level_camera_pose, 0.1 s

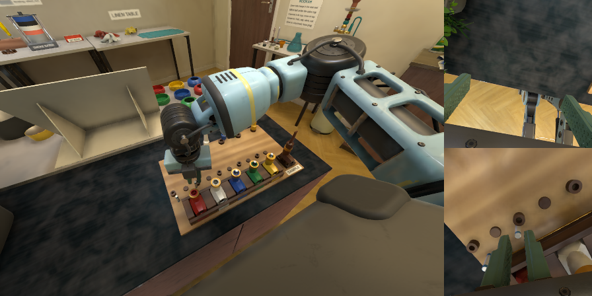R -85 400 233, 0 100 1, 99 0 15, 17. L -375 203 39, 0 100 0, 88 0 48, 110. Base. Head -29 48. Camera 465, 0 74 67, 100 0 0
R479600308500600501599500515017 L406551260500600500588500548110 B500500500 E500500

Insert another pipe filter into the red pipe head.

R479601309
